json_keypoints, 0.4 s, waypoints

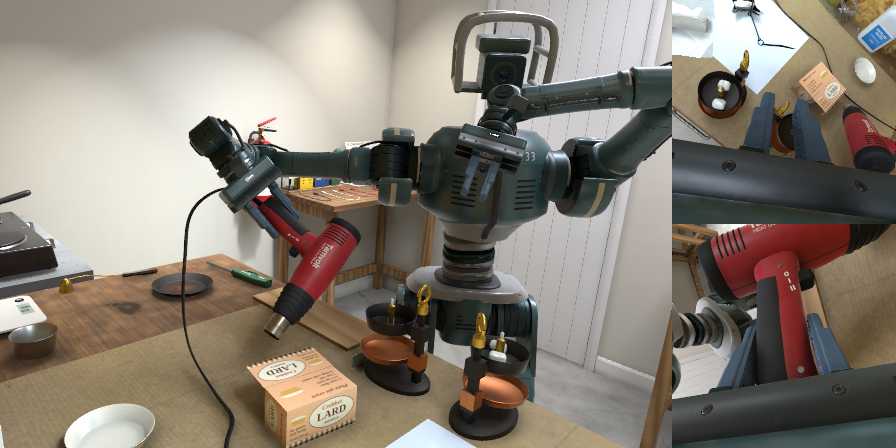R 300 -427 1153, -3 66 -75, 56 -61 -56, 44. L 378 -93 1253, 68 -32 -66, -24 -95 21, 19. Base. Camera 1201 -262 1394, -97 -7 -25, -8 100 5
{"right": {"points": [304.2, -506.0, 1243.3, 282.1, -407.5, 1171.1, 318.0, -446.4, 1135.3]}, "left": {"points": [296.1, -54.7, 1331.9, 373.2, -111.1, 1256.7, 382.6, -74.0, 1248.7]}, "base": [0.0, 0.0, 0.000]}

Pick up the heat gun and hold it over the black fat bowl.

{"right": {"points": [344.1, -483.8, 1272.4, 320.9, -370.1, 1231.3, 342.9, -394.3, 1188.0]}, "left": {"points": [295.8, -54.2, 1332.1, 372.6, -110.9, 1256.8, 382.1, -73.9, 1248.8]}, "base": [0.0, -0.1, 0.000]}
